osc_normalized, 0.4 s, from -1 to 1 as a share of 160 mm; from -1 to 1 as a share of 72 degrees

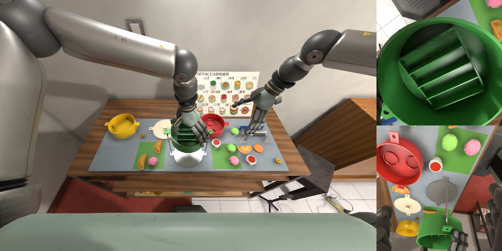R 504 -242 278, -4 38 -92, -97 -25 -7, 126, tips 0 -75 145, 23 74 147, 0 74 147, -23 74 147. L 456 -4 234, -3 -4 -100, 57 82 -5, 126, tips 0 91 134, 23 -82 142, 0 -85 140, -23 -81 142. Base. Head 0 52. Camera 131 -2 700, 61 0 -79, 0 -100 0

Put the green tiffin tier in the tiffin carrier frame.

[0.000, 0.000, 0.000, 0.000, 0.000, 0.000, -1.00, 0.000, 0.000, 0.000, 0.000, 0.000, 0.000, 0.000, 0.000, 0.000, 0.000, 0.000, 0.000, 0.001, 0.002, -0.032, 0.000, 0.000, 0.000, -1.00, 0.000, 0.000, 0.000, 0.000, 0.000, 0.000, 0.000, 0.000, 0.000, 0.000, 0.000, 0.000, 0.000, 0.000, 0.000, 0.000, 0.000]
